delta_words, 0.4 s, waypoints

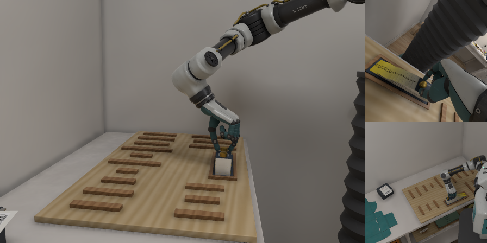R 124 254 920, 2 100 0, 99 -2 -14, 12, tips 14 28 124, 17 65 125, 6 44 71, -10 40 63, -21 40 57. Base. Camera 341, 0 20 98, 100 -2 0

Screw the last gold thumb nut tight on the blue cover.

R right 0 close 12t490511500i511489499m500500499r500500500l500500500 B500500500
